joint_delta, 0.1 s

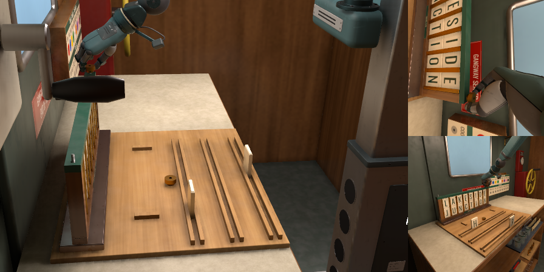R joints -86 66 69 -6 -51, 130 762 209, 49 35 -79, -56 83 2, 13, tips 15 25 124, 15 62 126, 6 43 74. Torso joints 866. Base. Camera -1088 667 597, 89 -15 -43, -15 -99 3

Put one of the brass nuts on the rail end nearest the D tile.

R513533371705760487t501517496i502486495m500500497 B500500500
